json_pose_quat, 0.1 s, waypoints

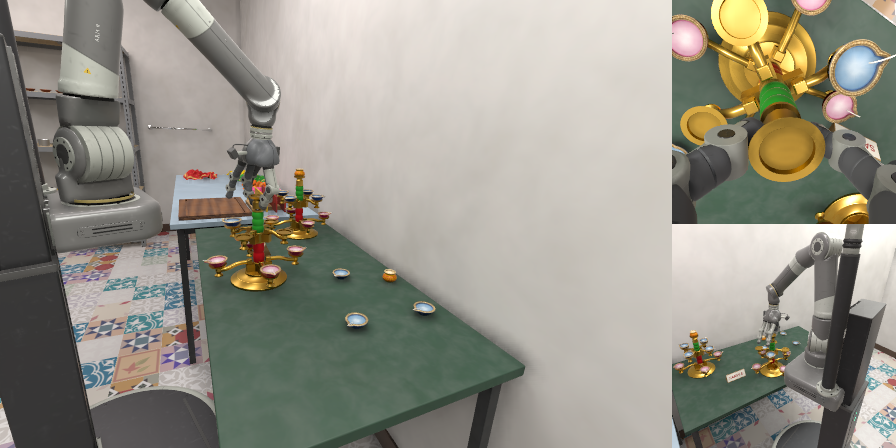R 417 -64 249, -2 11 -99, -17 98 11, 24, tips 0 -25 175, 30 95 176, 0 22 177, -30 94 176. Base. Camera -24 -896 455, 64 71 -28, 75 -66 5
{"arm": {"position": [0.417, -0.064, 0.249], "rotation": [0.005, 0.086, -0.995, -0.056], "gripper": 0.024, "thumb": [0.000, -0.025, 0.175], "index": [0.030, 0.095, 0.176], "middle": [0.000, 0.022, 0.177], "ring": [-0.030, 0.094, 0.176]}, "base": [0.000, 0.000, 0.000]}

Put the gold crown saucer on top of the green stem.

{"arm": {"position": [0.417, -0.064, 0.248], "rotation": [-0.017, -0.323, -0.945, -0.054], "gripper": 0.009, "thumb": [0.000, -0.017, 0.173], "middle": [0.000, 0.007, 0.172], "ring": [-0.030, 0.095, 0.176]}}
